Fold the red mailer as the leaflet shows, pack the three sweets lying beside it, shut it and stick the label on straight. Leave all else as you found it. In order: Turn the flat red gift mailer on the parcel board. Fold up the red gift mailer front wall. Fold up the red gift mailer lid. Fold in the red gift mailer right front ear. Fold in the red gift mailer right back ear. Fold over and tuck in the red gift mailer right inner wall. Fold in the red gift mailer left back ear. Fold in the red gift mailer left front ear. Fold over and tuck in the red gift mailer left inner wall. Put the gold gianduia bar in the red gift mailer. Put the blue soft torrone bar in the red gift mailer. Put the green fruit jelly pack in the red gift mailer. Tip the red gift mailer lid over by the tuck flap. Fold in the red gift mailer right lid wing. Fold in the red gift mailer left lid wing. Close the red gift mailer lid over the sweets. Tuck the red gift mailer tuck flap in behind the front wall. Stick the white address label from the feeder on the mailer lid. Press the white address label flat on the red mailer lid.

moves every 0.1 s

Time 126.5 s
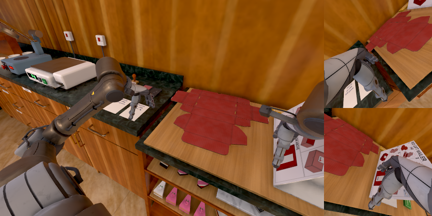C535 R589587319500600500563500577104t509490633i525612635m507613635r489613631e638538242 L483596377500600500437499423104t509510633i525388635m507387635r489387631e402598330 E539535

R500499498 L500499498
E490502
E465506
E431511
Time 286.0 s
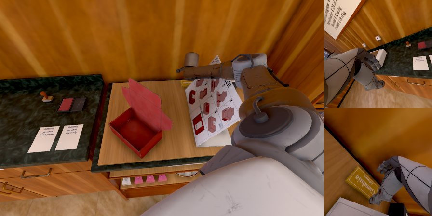C550 R555659455534594507490497599086t510500634i525602636m506602635r489602631e582577354 L338579263486598516565521427040t514478634i525421636m506422635r489421632e369574155 E464550

hold
hold
hold
R499499500
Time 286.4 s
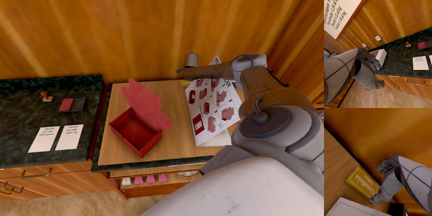C550 R555659455534594507490496599086t510500634i525602636m506602635r489602631e581577354 L338579263486598516565521427040t514478634i525421636m506422635r489421632e369575156 E464550

hold
hold
hold
R500511500t500502500i500498500m500498500r500498500
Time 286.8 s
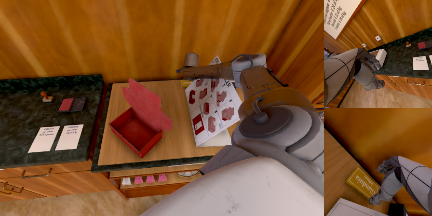C550 R554659455534594507490496599086t510500634i525602636m506602635r489602631e581577354 L338579263486598516565521427040t514478634i525421636m506422635r489421632e369575156 E464550

R500523501t500508501i500495501m500497500
R500526500t500499500i500499500m500499500
R500519499t500503500i500498500m500499500
R500510498t500514500i500493500m500495500
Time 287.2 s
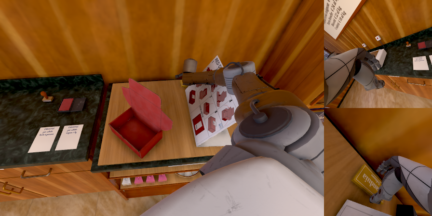C550 R554669455534594507490497599081t511503634i525599636m506600635r489601631e576584354 L338579263486598516565521427040t514478634i525421636m506422635r489421632e369575155 E464550

Rt500499499i500501499m500501500
R501499498500500500500m500502500
Ri500505500
hold
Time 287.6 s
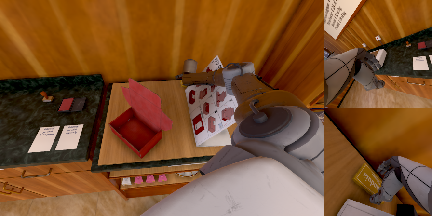C550 R554670455534594507490496599082t511502634i525600635m506600635r489601631e575585354 L338579263486598516565521427040t514478634i525421636m506422635r489421632e369575156 E464550

Rt500503500i500496500m500498500r500498500
R500503499t501506500m500495500r500495500
R501506498t501506500i500496500m500495500r500495500
Rt501506500i500495500m500495500r500495500
